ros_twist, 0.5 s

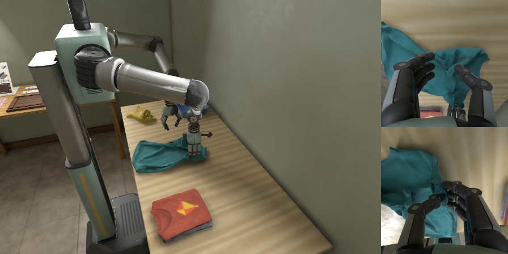R 466 -170 96, 0 0 -100, -24 -97 0, 0, tips 0 -6 143, 23 5 145, 0 12 147, -23 5 144. L 408 62 139, 1 0 -100, 100 -4 1, 39, tips 0 29 145, 23 -28 147, 0 -28 147, -23 -28 147. Base. Camera 134 -1022 897, 28 77 -57, 94 -34 0

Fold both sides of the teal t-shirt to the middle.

right_twist: {linear: {x: 0.000, y: 0.096, z: 0.017}, angular: {x: 0.00, y: 0.00, z: 0.54}}
right_gripper: {position: 0.000}
right_thumb: {thumb_x: 0.000, thumb_y: 0.004, thumb_z: 0.001}
right_index: {index_x: 0.000, index_y: -0.002, index_z: 0.000}
right_middle: {middle_x: 0.000, middle_y: -0.004, middle_z: -0.001}
right_ring: {ring_x: 0.000, ring_y: -0.002, ring_z: 0.001}
left_twist: {linear: {x: -0.043, y: 0.075, z: 0.004}, angular: {x: 0.01, y: 0.00, z: -0.63}}
left_gripper: {position: 0.040}
left_thumb: {thumb_x: 0.000, thumb_y: 0.000, thumb_z: 0.000}
left_index: {index_x: 0.000, index_y: -0.003, index_z: 0.000}
left_middle: {middle_x: 0.000, middle_y: -0.003, middle_z: 0.000}
left_ring: {ring_x: 0.000, ring_y: -0.003, ring_z: 0.000}
cmd_vel: {linear: {x: 0.000, y: 0.000}, angular: {z: 0.000}}
